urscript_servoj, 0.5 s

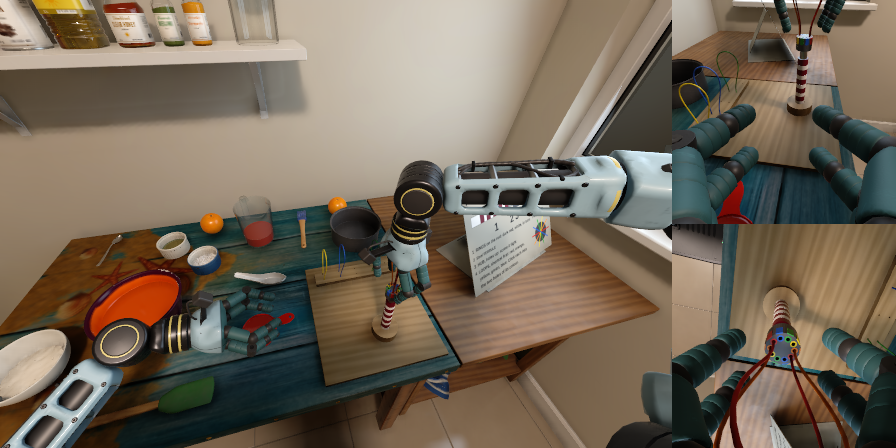R joints 123 54 -123 119 104 -76 44, 415 -207 969, 1 0 -100, 97 23 1, 54, tips 19 -35 131, 19 35 131, -19 35 131, -19 -35 131. L joints 7 42 -23 116 105 -53 25, 414 49 937, 15 -96 -26, -99 -15 0, 40, tips 18 28 131, 19 -28 131, -19 -28 131, -19 28 131. Torso joints 678. Base. Camera 134 -18 1388, 75 -17 -64, -22 -97 0
servoj([2.1471, 0.9488, -2.1425, 2.0756, 1.8086, -1.3346, 0.7731]) # right
rq_move(132) # right
set_thumb([0.019, -0.035, 0.131]) # right
set_index([0.019, 0.035, 0.131]) # right
set_middle([-0.019, 0.035, 0.131]) # right
set_ring([-0.019, -0.035, 0.131]) # right
servoj([0.1137, 0.7417, -0.4012, 2.0191, 1.8303, -0.9242, 0.4397]) # left
rq_move(164) # left
set_thumb([0.018, 0.028, 0.131]) # left
set_index([0.019, -0.028, 0.131]) # left
set_middle([-0.019, -0.028, 0.131]) # left
set_ring([-0.019, 0.028, 0.131]) # left
set_torso([0.678])
set_base([0.000, 0.000, 0.0000])

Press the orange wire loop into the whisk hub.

servoj([2.1588, 0.9536, -2.1315, 2.0750, 1.8240, -1.3552, 0.7635]) # right
set_index([0.019, 0.036, 0.131]) # right
set_ring([-0.019, -0.036, 0.131]) # right
servoj([0.1126, 0.7422, -0.4008, 2.0203, 1.8302, -0.9237, 0.4396]) # left
rq_move(163) # left
set_thumb([0.018, 0.028, 0.130]) # left
set_base([0.000, 0.000, -0.0001])
